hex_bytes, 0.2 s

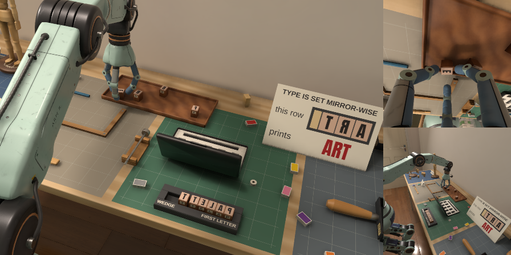R -171 656 935, -2 99 -17, 81 -8 -58, 43, tips 0 -27 147, 22 13 147, -31 18 147. Base. Camera 694, 5 64 76, 100 -7 0

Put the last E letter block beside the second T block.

800800800800800800C4D8008328017D97E6800800800800800800800
